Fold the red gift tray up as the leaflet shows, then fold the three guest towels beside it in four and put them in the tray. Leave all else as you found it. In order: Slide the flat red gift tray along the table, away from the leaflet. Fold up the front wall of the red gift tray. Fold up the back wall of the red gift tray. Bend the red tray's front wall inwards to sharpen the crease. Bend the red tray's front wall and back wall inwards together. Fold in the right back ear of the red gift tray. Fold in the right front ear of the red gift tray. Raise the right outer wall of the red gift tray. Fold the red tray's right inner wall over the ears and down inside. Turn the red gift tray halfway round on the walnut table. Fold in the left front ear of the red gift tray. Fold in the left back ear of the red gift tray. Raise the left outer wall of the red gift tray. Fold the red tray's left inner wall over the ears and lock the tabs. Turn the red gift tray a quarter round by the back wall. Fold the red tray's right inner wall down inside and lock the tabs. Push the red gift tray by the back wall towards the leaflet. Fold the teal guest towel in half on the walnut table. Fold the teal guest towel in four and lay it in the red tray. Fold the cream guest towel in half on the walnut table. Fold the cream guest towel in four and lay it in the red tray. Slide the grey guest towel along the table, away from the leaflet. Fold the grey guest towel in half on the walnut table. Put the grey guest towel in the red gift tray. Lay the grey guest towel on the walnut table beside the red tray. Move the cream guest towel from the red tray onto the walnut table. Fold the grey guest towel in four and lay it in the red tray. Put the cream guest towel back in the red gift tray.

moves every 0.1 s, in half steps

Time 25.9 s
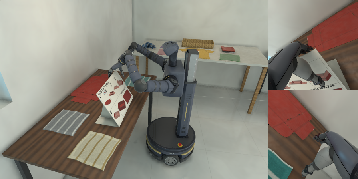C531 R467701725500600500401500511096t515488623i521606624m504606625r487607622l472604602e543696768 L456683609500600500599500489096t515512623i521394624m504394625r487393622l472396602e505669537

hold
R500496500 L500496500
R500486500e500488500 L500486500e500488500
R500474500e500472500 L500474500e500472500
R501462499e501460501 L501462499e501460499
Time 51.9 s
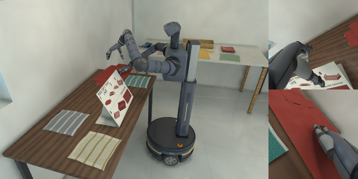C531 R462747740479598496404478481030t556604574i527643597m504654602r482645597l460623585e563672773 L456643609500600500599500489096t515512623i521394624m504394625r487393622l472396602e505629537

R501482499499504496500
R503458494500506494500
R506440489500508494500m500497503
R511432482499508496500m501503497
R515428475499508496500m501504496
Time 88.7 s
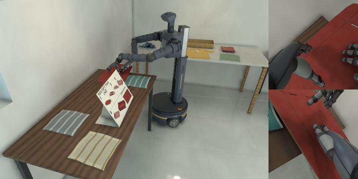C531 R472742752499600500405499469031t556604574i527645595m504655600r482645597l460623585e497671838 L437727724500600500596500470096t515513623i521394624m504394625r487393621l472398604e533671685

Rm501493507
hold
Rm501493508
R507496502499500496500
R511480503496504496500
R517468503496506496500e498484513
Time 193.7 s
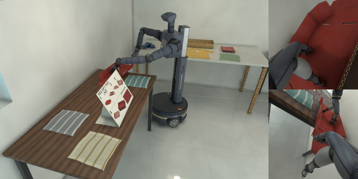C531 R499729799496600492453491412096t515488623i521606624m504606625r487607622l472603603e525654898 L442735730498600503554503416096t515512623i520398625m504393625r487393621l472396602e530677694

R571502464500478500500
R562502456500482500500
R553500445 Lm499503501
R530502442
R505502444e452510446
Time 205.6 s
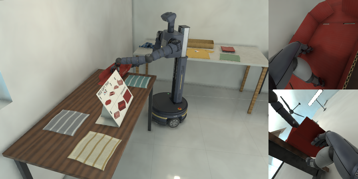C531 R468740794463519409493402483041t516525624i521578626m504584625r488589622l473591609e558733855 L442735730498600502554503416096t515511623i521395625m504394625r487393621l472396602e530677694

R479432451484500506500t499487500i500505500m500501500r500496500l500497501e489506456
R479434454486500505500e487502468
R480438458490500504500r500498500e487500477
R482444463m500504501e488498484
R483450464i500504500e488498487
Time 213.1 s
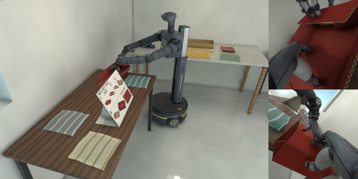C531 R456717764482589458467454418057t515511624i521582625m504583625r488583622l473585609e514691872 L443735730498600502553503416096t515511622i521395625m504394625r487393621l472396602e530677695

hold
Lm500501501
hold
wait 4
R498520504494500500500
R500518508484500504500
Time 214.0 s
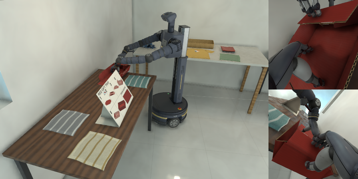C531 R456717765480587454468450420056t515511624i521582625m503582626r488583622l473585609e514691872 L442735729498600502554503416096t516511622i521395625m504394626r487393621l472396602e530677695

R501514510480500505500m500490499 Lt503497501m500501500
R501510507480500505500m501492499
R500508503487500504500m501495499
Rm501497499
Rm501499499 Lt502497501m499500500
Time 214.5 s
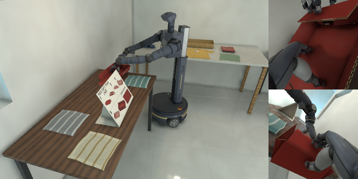C531 R456718766476580444470439426054t515511624i521582625m504577625r488583622l473585609e519696875 L442735730498600502554503416096t516511622i521395625m505394625r487393621l472396602e530677695

Rm501500500
Rm500501500
Rm500502500
Rm500502500
Rm500502501
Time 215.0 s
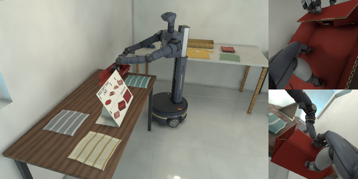C531 R456718766476580444470440426055t515511624i521582625m504580624r488583622l473585609e519696875 L442735730498600502553503416096t516511623i521395625m504394625r487393621l472396602e530677695

Rm500502501 Lm499499501
Rm500502501 Lt502497501
Rm500502501
Rm500502501
Rm500502501 L500508500501498499500
Rm500502501 L497484500508494503500m499498500
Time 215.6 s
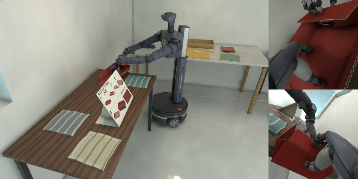C531 R457718766477580444470440426056t515511624i521582625m504581625r488583622l473585609e519697875 L442735730498600503554504416096t516511623i521395625m504394626r487393621l472396602e530677694

L492462500515490510500t501497501
Rm500501500 L486450499519486515500t499500500m500500499
L481454504519482515500t498503500
R500502500 L473460509519480515500m501501500
Rm500499500 L467466514519480515500t499502500
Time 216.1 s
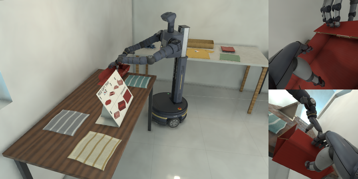C531 R456718766477580444470440426057t515511624i521582625m504584625r488583622l473585609e519697875 L436723732483597518564525427096t515512623i521395625m504394625r487393621l472396602e535678686

L458474517516478515500t500501500
Rm500498500 L454488518514476515500
L454516521510478510500e488510531
L462538521505482506500
Rm500497500 L478544512
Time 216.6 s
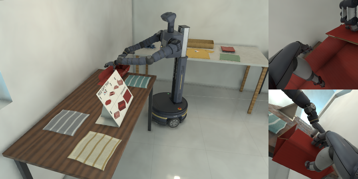C531 R456718766477580444470440426057t515511624i521582625m504584625r488583622l473585609e519697875 L425725737471593523573537443096t515512623i521395625m504394626r487393621l472396602e532681692

L494540503500496500500
L500528497
Rm500496500 L503522497i501501500
hold
Li501505502
Li501506502
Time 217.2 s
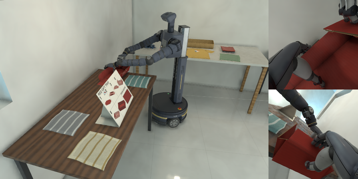C531 R457718766477580444470439426057t515511624i521582625m504584626r488583622l473585609e519697875 L425729737469592524574539445096t515512623i521391623m504394626r487393621l472396602e532684695

hold
Rm501496499 Lt500499500r500504500l500503502
L506514495499502499500t500491502i500507502m500502500r500506500l500504502
Rm501496499 L507512493t500481504i500511504m500505501
L509512492500500500500t500472504i500516505m500508501
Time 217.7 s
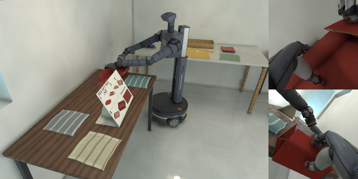C531 R456718766477580444470439426056t515511624i521582625m504582625r488583622l473585609e519697875 L425729737469592524573539444094t515504625i521394624m504396626r487398621l472400604e533684694

Rm500497500 L509514492499500501500t500479503
L510514490500500503500t501472499i500521504m500508500
Rm499499501 L510512493501502501500t501483499i500513502m500504500
L509514492501502501500t501482497i500514501m500504500
L509518489t501489498i500510501m500503500
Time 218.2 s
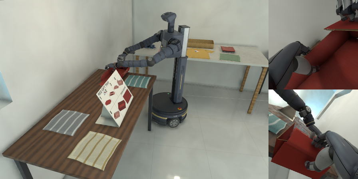C531 R457718766477580444470439426055t515511624i521582625m505580625r488583622l473585609e519697875 L427729736466590526572543445044t516469626i520415629m504406626r487399621l472400604e535687691

Rm499501501 L506514492501500501500t500503500i500499500m500502500r500502501l500501501
Rm499502501 L507510496t499517500i501497498m500507499r500512501l500510504
L506510497501502501500t498534499i501490496m500500499r500508500l500504502
L504506499t499528498i501491496l500503502
Rm500501501 Ll501501501
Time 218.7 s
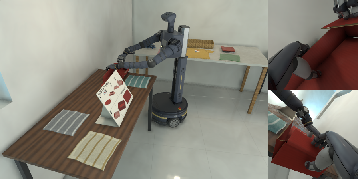C531 R457718766477580444470440426056t515511624i521582625m504582625r488583622l473585609e519697875 L428730735465589527571545446065t515489625i521410626m504409625r487408622l472404607e537689690

Lt500512499i500497499r500499500l500501501
Lt500510499
Lt500510499
L500504497t500513499i500497501m500497500r500497500l500497499
Rm500501500 L492492500496498496500t500513499
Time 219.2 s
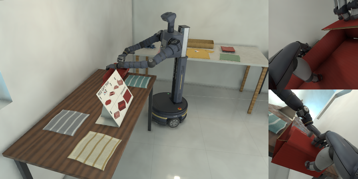C531 R457718766477580444470440426056t515511624i521582625m504582626r488583622l473585609e519697875 L428730735465589527571545446076t515497624i521406625m504407625r487406622l472407608e537688690

L486478502493496493500t500513498m500497500r500497500l500496498
L489460502493496490500t500509499i500498500m500496500r500497500l500496498
L499448501492496488500t500502501i500496500m500495500r500495500l500495498
Rm500499499 L514450495486496483500t500498501e487436480
Rm500498499 L527462491484494477500t500498501i500496500m500496500r500496500l499495498e491430476
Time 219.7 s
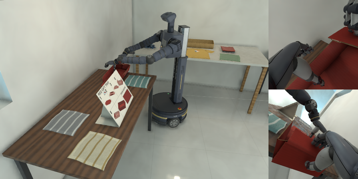C531 R456718766477580444470440426057t515511624i521582625m504584626r488583622l473585609e519697875 L428720735474595518577532445094t515509624i521400626m504401625r487400622l472401605e533677688

L539470486483492475500r500497500e503440470
Rm500498500 L550476483485492475500t500502500i500497499m500496500r500496500l500498499e510450466
L562482478485490475500l500498499
L570490479485490475500t500502499i500497499m500497500r500497500l500497498
Ri500501500 L573496481487492477500
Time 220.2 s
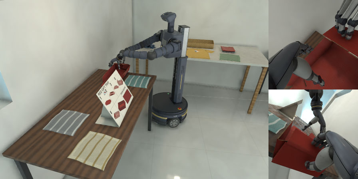C531 R456718766477580444470440426057t515511624i521582625m504583625r488583622l473585609e519697875 L443715729495600503586506449096t515510624i521396625m504396626r487395622l472398603e536663679

L571500483489494480500t500502500i500498500m500498500r500498500l500498499
L574506483492496486500
L573518484495496488500
Rm500498500 L556536489e527502470
L534554496499498496500
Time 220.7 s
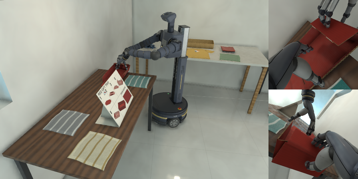C531 R456718766477580444470440426057t515511624i521583625m504583625r488583622l473585609e519697875 L462718725507600496588492453096t515512623i521396625m504394626r487393622l472396602e544660669

L511568500
Ri500499500m500498501 L500570503
Rm500497501 L497544503
hold
hold
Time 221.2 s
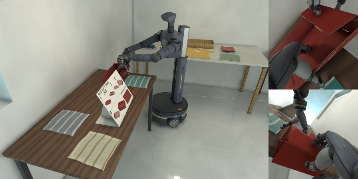C531 R456718766477580444470440426056t515511624i521582625m504582626r488583622l473585609e519697875 L463731725508600496588491454096t515513623i521397625m504394626r487393622l472396602e544666669

hold
hold
L499502499
Rm501498499 L499506499497500494500t501499500
L497512500495500491500
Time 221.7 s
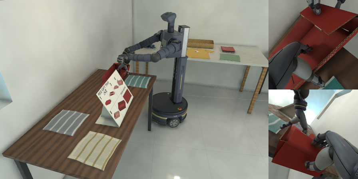C531 R456718766477580444470440426056t515511624i521582625m504582626r488583622l473585609e519697875 L463731725510599495588489454096t516512623i521397625m504394626r487393622l472396602e543666670

L497514500495500491500
L499514501496500493500t499498501i500499500m500502500r500502500l500501501
L496508501496500493500t499497501
L496506501496500490500t500494502i500502500m500504500r500504500l500502501
Rm500498500 L494506503496500490500t500494502
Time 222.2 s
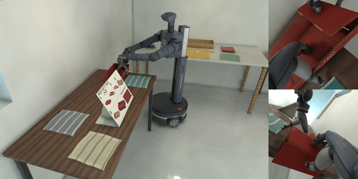C531 R457718766477580444470440426056t515511624i521582625m504582625r488583622l473585609e519697875 L462732725516598492587482454096t515509624i521398625m505396625r487396622l472398603e540666674

L494506503496500490500i500503500m499505500r500503500
L496506504495500488500t500491502i500504501m499503501r500506500l500504502
L496506504493500490500t501491502
L494506503493500490500t500492501i500504501m500502501r500505500l500504502
L496508501t500493501i500503501
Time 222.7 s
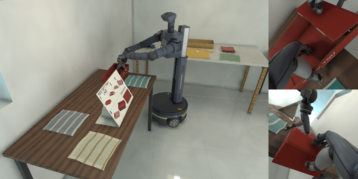C531 R457718766477580444470440426056t515511624i521582625m504582625r488583622l473585609e519697875 L461731726522597488586475455086t515501626i521403626m504399625r487403622l472402606e537665678

Rm500498500 Lt500492501i500503501m500502501l500502501
L500508500497500494500t500491500i500504500m500503501r500501500
Lt500491500
Lt500491500i500503500m500504501r500501500
Rm500499500 Lt499492500i500503500m500505501r500502500l500501501
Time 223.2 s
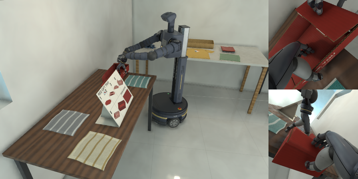C531 R457718766477580444470440426056t515511624i521582625m504582625r488583622l473585609e519697875 L461731726522597488586475455076t516494626i521408627m504400625r487405622l472404606e536665678

R493504493506492497500 L501510499499500496500t499498500i499500500m500504501r501500500l501500500
R491504487510482496500t500501500 L501510499500500497500t499507500i500495499m500502501r500496500l500498499
R491504484514482495500 L503510497501500499500t499514499i500490499m500499501r500493500l500494497
R495506486519488494500t500502500i500499500r500499500l499499500 L504510496501500499500t500514499i500491499m500498501r500494500
R498506489521494494500t500501500m500500501e471466483 Lt500510498m500497500r500496500
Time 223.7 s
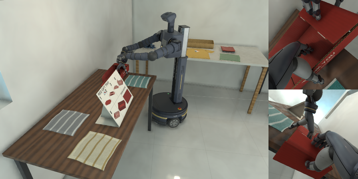C531 R456719763486587452477450417054t515512624i521582625m504581625r488583622l473584609e515695870 L461732726520597489586477455094t515508624i521399625m504400625r488399622l472401605e537665677

R497508491523498492500r500498500l500498500 L503508497t500504499i500499500m501497501
R496508493526500492500t500505500i500497500m500499500 Lt500499500m501497501
R497510494526502492500t501512500i500494500m500497500r500496500l500497500
R496512496526502492500t501523496i500488498m500494499
R496512498523500492500t502523496r500494500l500495500 Lm500497500
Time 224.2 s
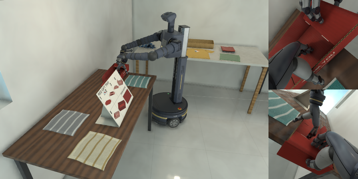C531 R456721763492596473474472408042t515519624i521575625m504578625r488579622l472581609e508686865 L461732726520597489586477455094t515508624i521398626m504399625r488398622l472400605e537665677

R497508497514500495500t501518497i500491499m500493499r500494500l500494500 Lm500497500
Rt500509499i500496500m500496500r500494500l500494500 Lm500496500
Rt500506499
Rt500504499i500499500m500499500 Lm501496500
R499504496500500500500t500503500
R499510499509500497500t500501500i500501500r500501500 Lm501496500
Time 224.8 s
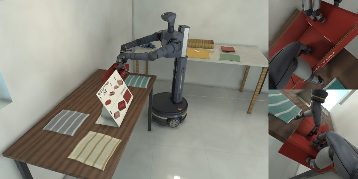C531 R455722763493597477473476407038t515521624i521573625m504575624r488572622l473574609e507684863 L461732726520597489586477455094t515508624i521398626m504399625r488398622l472400605e537665677

R500514500517498495500t500502500i500500501m500500501r500498500l500498500
R500520500521498494500t500506499i500497500 Lm501496501
R500520500519500494500i500497500m500499500 Lm501496501
R500520503517500495500t500506500i500497500m500498500l500498500
R500520503514500495500r500499500
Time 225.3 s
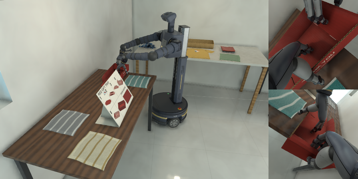C531 R456725764498600493473492404032t515525623i521571625m504574625r488570621l473572609e504681858 L461731726520597489586477455095t515508624i521399626m504399626r488398622l472400605e538665677

R500518503512500495500i500497500m500498500 Lm501495500
R500516503510500496500t500503500i500496500m500497500r500498500l500498500
R500516506t500503499i500496499l500497500
R500514506t500504499m500497500r500499500l500497500
R501512507t500504499i500497500l500497500
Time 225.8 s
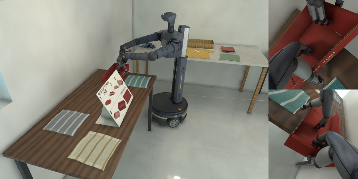C531 R456728766500600500472500404025t515530623i521568624m504571625r488568621l473568610e503680856 L461731726520597489586477455095t515508624i521399626m504399626r488398622l472400605e538665677

R501508507
Rt500504500i500497500m500498500r500499500 Lm500495499
Rt501504499i500495499l500499500
Rt501505499i500494499m500497499l500498500
Rt501506498i500494499m500497499r500499500 Lm500495500
